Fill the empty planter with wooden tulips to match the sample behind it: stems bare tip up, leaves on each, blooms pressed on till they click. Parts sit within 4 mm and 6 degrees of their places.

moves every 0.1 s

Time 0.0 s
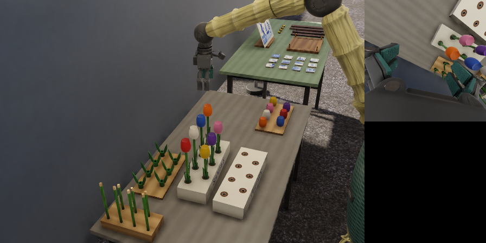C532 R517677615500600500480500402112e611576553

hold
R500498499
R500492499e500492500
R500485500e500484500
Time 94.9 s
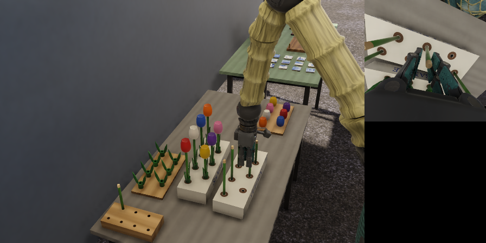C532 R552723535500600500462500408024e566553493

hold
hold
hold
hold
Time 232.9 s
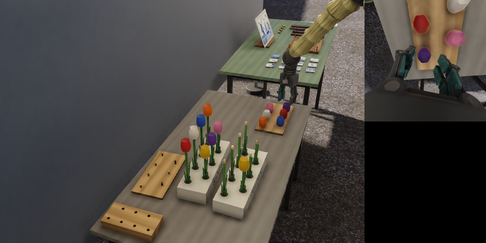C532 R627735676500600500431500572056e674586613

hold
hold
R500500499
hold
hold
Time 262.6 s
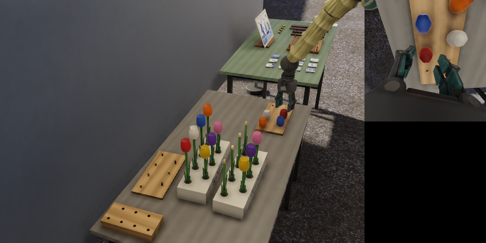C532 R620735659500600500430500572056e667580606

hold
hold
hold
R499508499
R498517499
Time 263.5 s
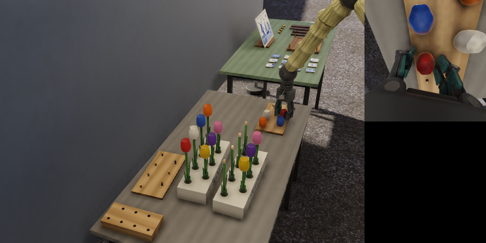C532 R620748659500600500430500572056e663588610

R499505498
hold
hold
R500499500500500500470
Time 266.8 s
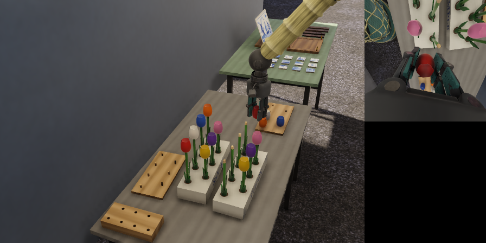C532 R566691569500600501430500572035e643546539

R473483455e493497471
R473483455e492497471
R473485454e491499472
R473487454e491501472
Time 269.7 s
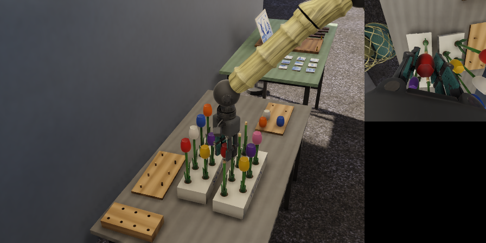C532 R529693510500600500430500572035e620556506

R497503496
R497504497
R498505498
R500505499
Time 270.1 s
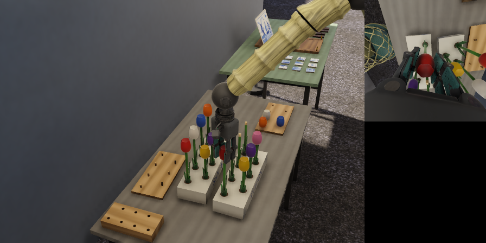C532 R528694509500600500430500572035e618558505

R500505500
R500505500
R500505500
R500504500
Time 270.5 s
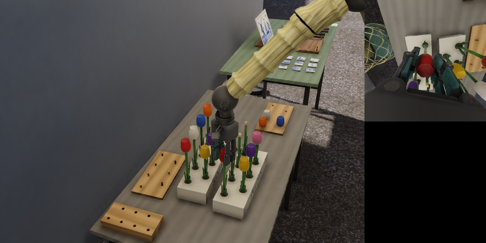C532 R528697509500600500430500572035e617559505

R500502500
hold
hold
R500503500
R500507500
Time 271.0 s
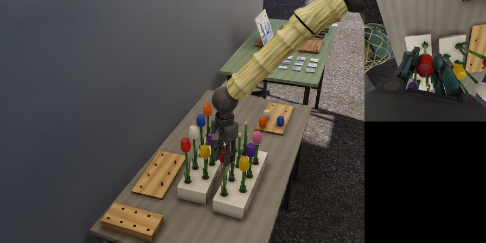C532 R528698509500600500430500572035e617559505

R500509499
R501511499
R501511500
hold
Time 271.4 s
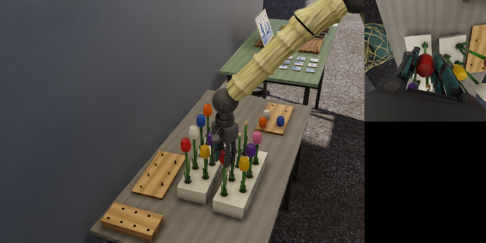C532 R528699509499600500430499572036e616560505

hold
hold
R501506499
R501502499500500499520
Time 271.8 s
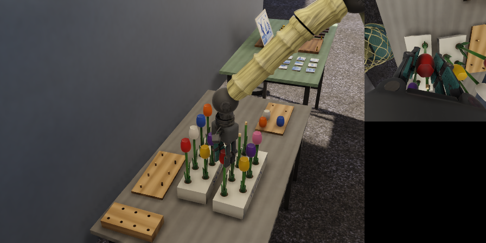C532 R528698509500600500430500572036e616560505

R500501500
R500501500500500500500
hold
hold
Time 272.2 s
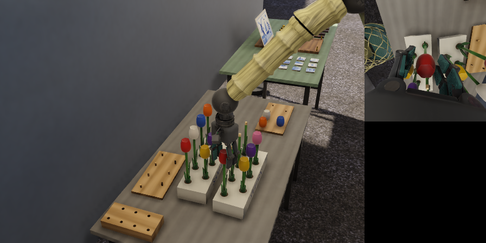C532 R528699509500600500430500572056e616560505

hold
hold
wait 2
R500492500e504496504
R500483500
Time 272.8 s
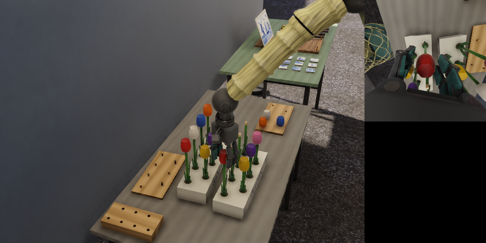C532 R528698509500600500430500572056e617559505

R500473500
R501467500
R503466505
R506471513
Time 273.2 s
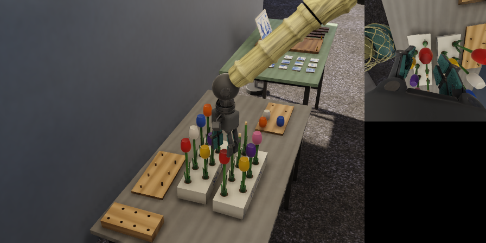C532 R528685510500600500430500572056e624553505

R511480525e516488517
R516488535e515490525
R520497543
R521502548
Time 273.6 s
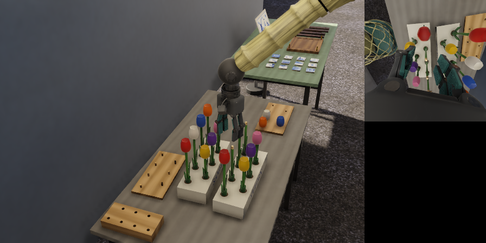C532 R535679524500600500430500572056e631549514

R522506549
R523508549e510497532
R523510549e510499533
R523512549e508500531
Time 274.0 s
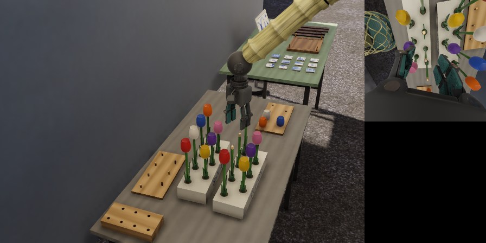C532 R545682545500600500430500572056e636547528

R522513548e507502529
R522513548e507503529
R522514548e508505529
R522514548e508505530
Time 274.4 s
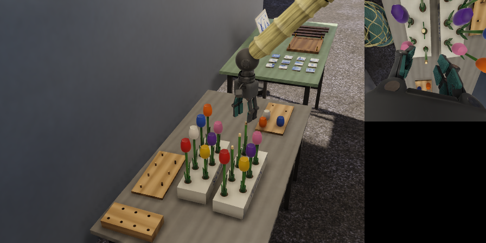C532 R555688567500600500430500572056e639549542

R522514547e507506530
R522514547e507507530
R522515547e508509530
R522515548e509509530
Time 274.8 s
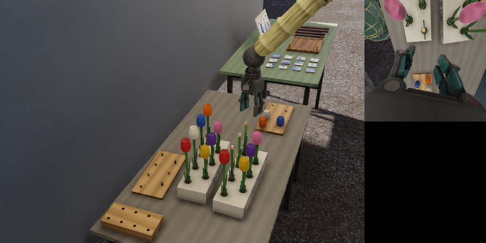C532 R564695588500600500430500572056e643552556

R522514548e509510530
R522514547e509511530
R522515547e510512530
R521515547e510513530
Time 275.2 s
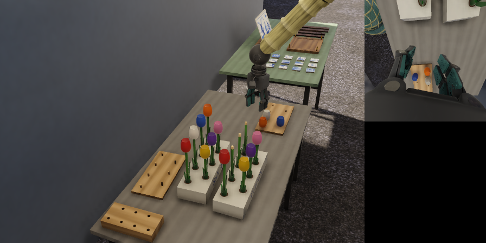C532 R574701609500600500430500572056e648557570

R521516547e510515530
R521517547
R522518546
R521519546
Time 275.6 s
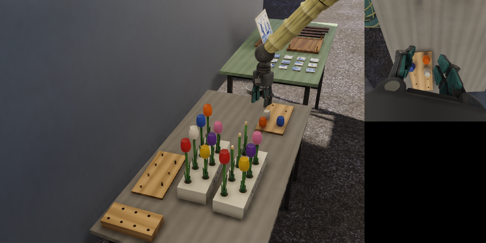C532 R584709629500600500430500572056e653564583

R521521544e510521530
R519522542e511522530
R518523539
R516522534
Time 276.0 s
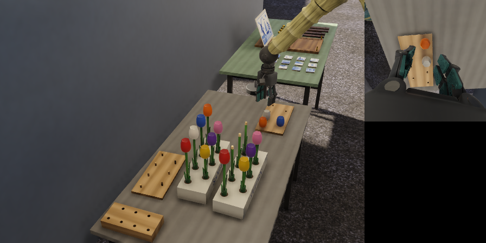C532 R593718648500600499430500572056e657574596

R512522526
R509523520
R507524514
R504523508
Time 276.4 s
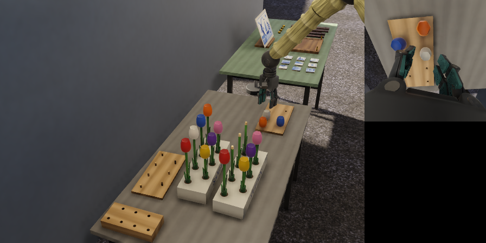C532 R597729658500600500430500572056e657582604

R502519503e498513509
R500512500
R500505499
hold
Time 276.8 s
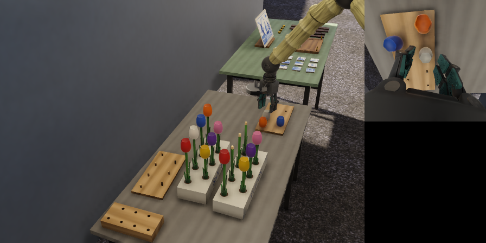C532 R598735659500600500430500572056e656586606

hold
hold
hold
R500508500
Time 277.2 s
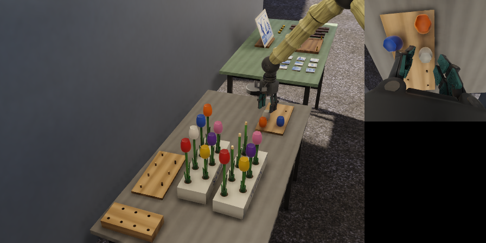C532 R598735659500600500430500572056e656586606

R500517500
R500525500
R500527500
R500522499
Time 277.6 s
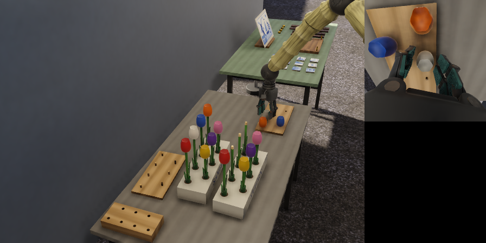C532 R597745659500600500430500572056e652593609

R500513499
R500505499
R500500499
R500499499
R500499499500500500470
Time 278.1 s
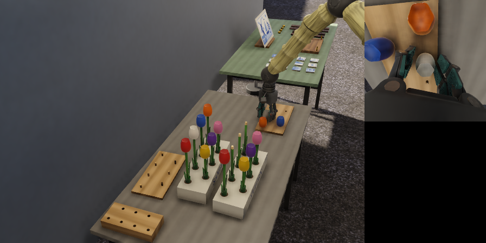C532 R598749659500600500430500572056e651595609

hold
hold
hold
hold
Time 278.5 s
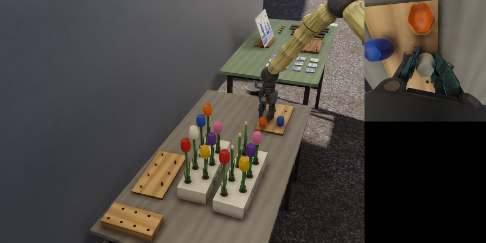C532 R597749659500600500430500572036e651595609

hold
R500491500
R499482499
R497469493e509479491
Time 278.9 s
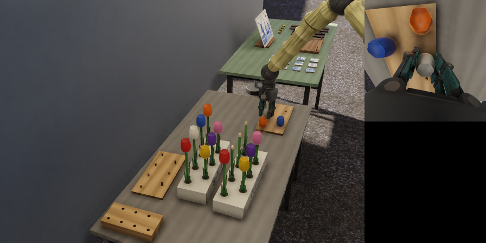C532 R597744659500600500430500572036e652592608

R495461486e509473486
R491458477e504468479
R487459468e499467473
R483463461e495468470
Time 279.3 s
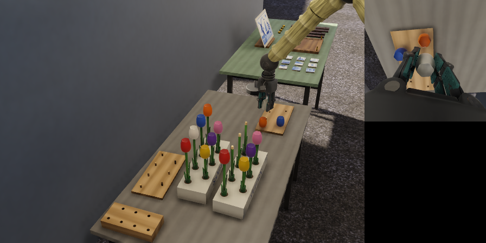C532 R592726648500600500430499572036e654579600

R481467458e493471470
R480470456e493474470
R480473455e493476470
R480475454e492478469
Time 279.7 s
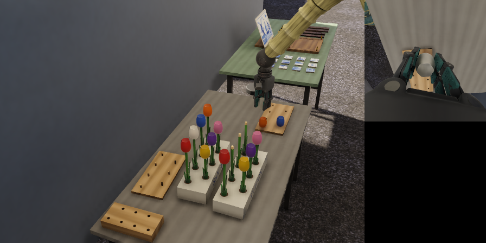C532 R584714629500600501430500572035e651567586

R479476453e492479469
R479478452e492482469
R479478452e492483469
R479479453e492484469
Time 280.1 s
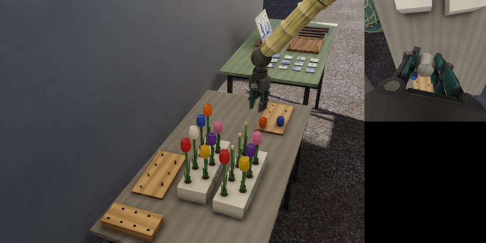C532 R575704608500600501430500572035e647558572

R479480452e492485469
R479480452e493487468
R479481452e494488468
R479481452e494489469
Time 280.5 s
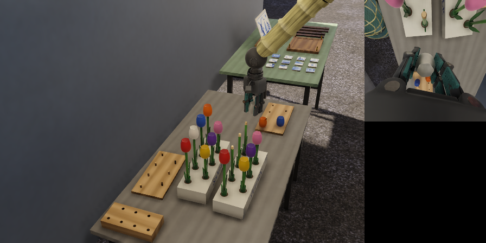C532 R565696587500600501430500572035e643552557

R478481452e494490469
R478482451e494491470
R479483451e494493470
R479484451e494494469
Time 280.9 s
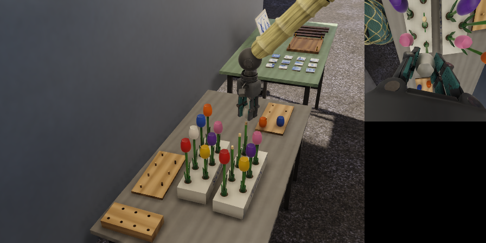C532 R556688566500600501430500572035e640548543

R478485452e493496470
R479487453e492497471
R480491454e491499473
R482495459e491501477
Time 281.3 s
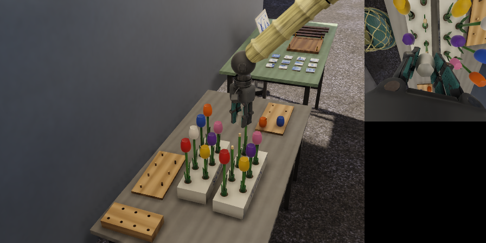C532 R547683546500600501430500572035e636547529

R484499465e491503481
R487504472e490504485
R490508478e490505489
R493513484
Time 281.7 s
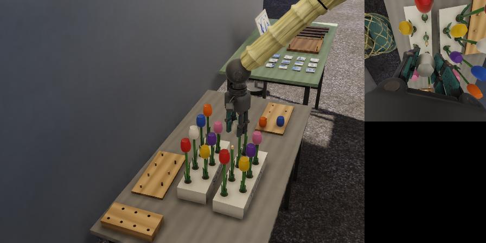C532 R541686534500600500430500572035e632549521

R496518491
R499517496
R500513499
R500506500
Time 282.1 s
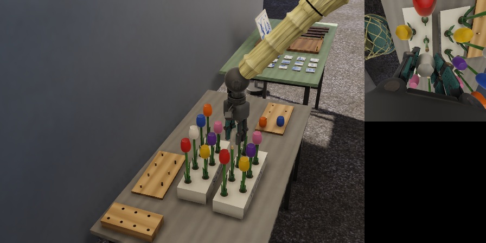C532 R541692533500600500430500572035e627552520

hold
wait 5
R500500499
R498501497
R496501496
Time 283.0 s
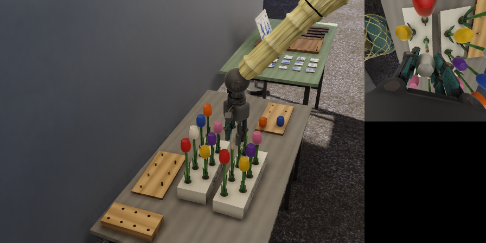C532 R540692532500600500430500572035e627552520

R496501496
R497502496
R497502496
R497502496
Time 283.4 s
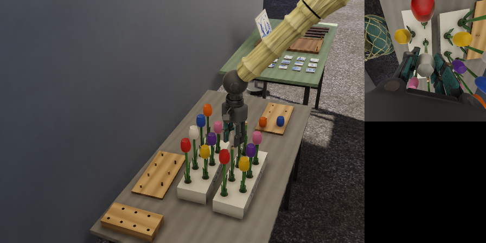C532 R538693531500600500430500572035e625553519

R497503497
R498504498
R499505499
R500505499
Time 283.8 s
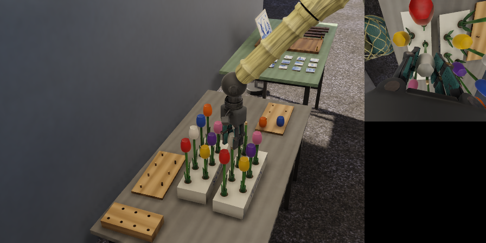C532 R538695530500600500430500572035e624554518

R500505499
R500505500
R500505500
hold
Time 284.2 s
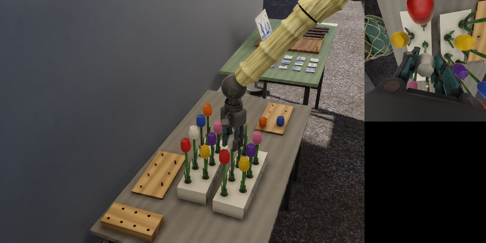C532 R537697530500600500430500572035e622555518

hold
hold
R500503500
R500507500
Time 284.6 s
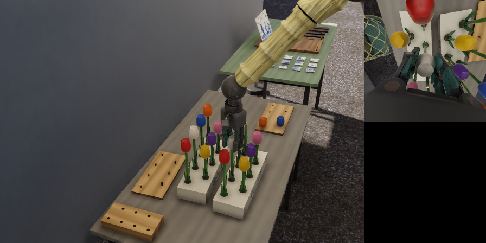C532 R537698530500600500430500572035e622555518

R500509500e496504504
R500510500
hold
R500511500
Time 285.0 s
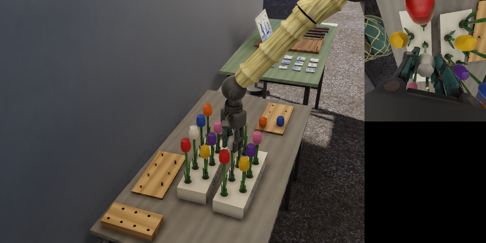C532 R537698530500600500430500572036e622556519

hold
hold
R501505500
R501501500500500499520
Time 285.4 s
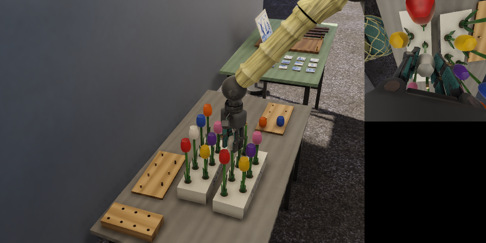C532 R537698530500600500430500572036e622556519

R500501500
hold
hold
hold
R500499500
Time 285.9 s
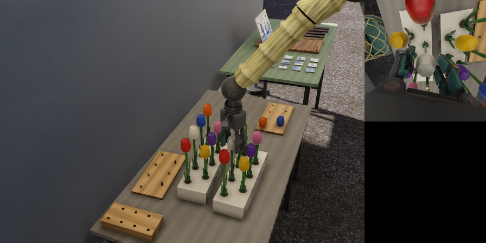C532 R537699530500600500430500572056e622556519

hold
hold
hold
R500492500
R500484500
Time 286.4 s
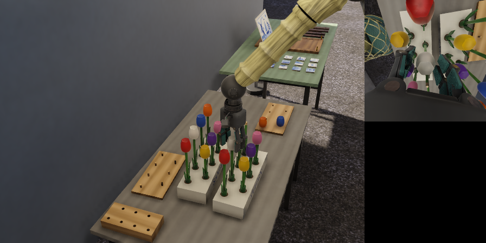C532 R537696530500600500430500572056e622555519

R500475499
R501471500
R502471503e517487503
R506476508
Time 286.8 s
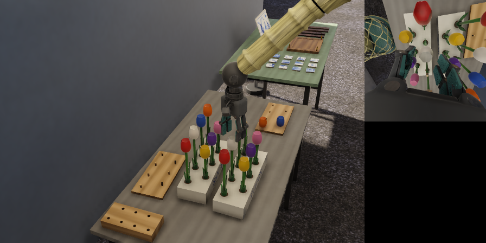C532 R538684530500600500430500572056e629550518

R512485518
R518494528
R523500537
R527505542e516495528
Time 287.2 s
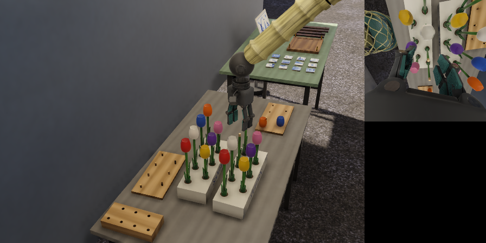C532 R545682541500600500430500572056e636547525

R529509544e516497531
R529511544e514498529
R528512543e512499527
R528512543e512501527
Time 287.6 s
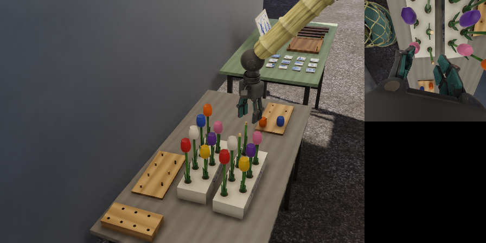C532 R558686561500600500430500572056e642546538

R528514543
R528514543
R528515542
R528515542e512505529
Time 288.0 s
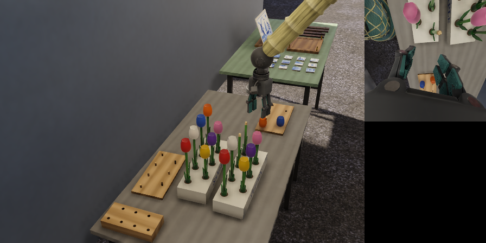C532 R572694582500600500430500572056e647547550

R528516542e513507531
R528516543e512508529
R527516542e511508528
R527516541
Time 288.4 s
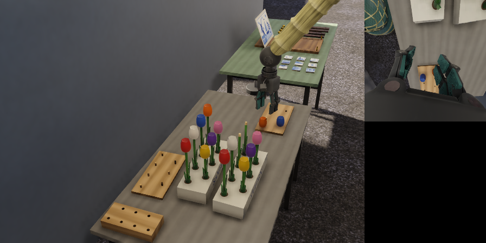C532 R584701600500600499430500572056e653551564

R527518541
R527519542
R527519542e513514530
R526520541
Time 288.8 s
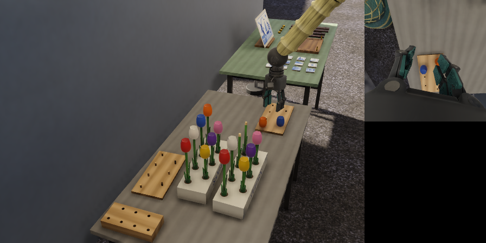C532 R596709619500600499430501572056e658556577

R526521539
R524523537
R522523533
R519523529e508518524
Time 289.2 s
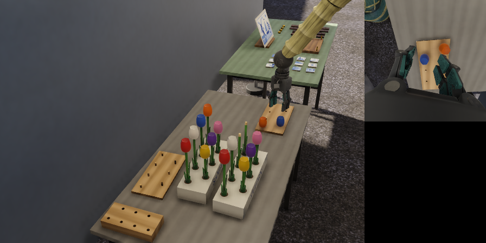C532 R605718633500600499430501572056e662564589

R515523523e506518522
R513524518e501517518
R508524512e496516514
R504522507e493515511
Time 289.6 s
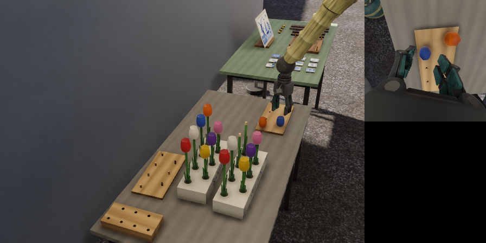C532 R611730642501600500430501572056e664572598

R502517502e493511507
R501512500e494507504
R500506499e497503502
Re499501500
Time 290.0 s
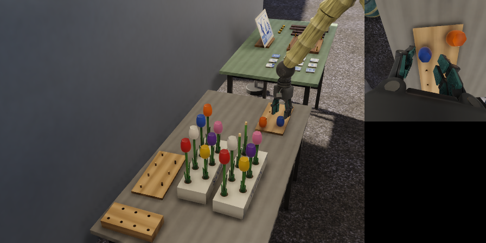C532 R612735642500600500430500572056e662576600

hold
hold
hold
R500508499
R500517499
